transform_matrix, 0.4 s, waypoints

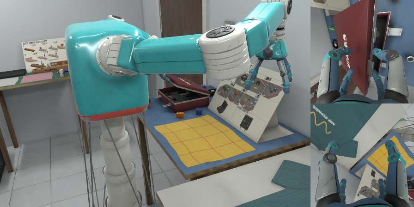R 438 -398 344, 0 0 -100, 0 100 0, 126, tips 0 -73 123, 72 0 123, 0 72 123, -72 0 123. L 390 343 175, 44 1 -90, -60 -74 -31, 66, tips 0 39 123, 40 0 123, 0 -40 123, -41 0 124. Base. Camera -101 -1057 620, 25 89 -37, 95 -30 -7
right matrix: -1.000 0.000 -0.004 0.438 0.000 1.000 0.001 -0.398 0.004 0.001 -1.000 0.344; gripper: 0.126; thumb: 0.000 -0.073 0.123; index: 0.072 0.000 0.123; middle: 0.000 0.072 0.123; ring: -0.072 0.000 0.123
left matrix: 0.666 -0.603 0.439 0.390 -0.676 -0.737 0.014 0.343 0.315 -0.306 -0.898 0.175; gripper: 0.066; thumb: 0.000 0.039 0.123; index: 0.040 0.000 0.123; middle: 0.000 -0.040 0.123; ring: -0.041 0.000 0.124
base: 0.000 0.000 0.000

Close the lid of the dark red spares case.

right matrix: -1.000 0.000 -0.004 0.438 0.000 1.000 0.000 -0.398 0.004 0.000 -1.000 0.344
left matrix: 0.640 -0.575 0.510 0.367 -0.678 -0.735 0.021 0.342 0.363 -0.359 -0.860 0.105; gripper: 0.065; index: 0.039 0.000 0.123; middle: 0.000 -0.039 0.123; ring: -0.038 0.000 0.123
